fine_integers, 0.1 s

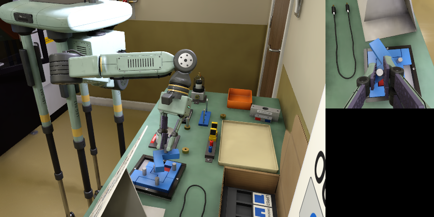R 665 -262 133, 6 -53 -85, -99 -12 0, 12. Base. Camera 1022 -822 596, -49 74 -46, 84 54 -1
66493,-26208,13267,20320,-17974,5808,1178,0,0,0

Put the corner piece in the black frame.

64139,-25242,12547,18487,-19489,5245,0,-1,-13,0
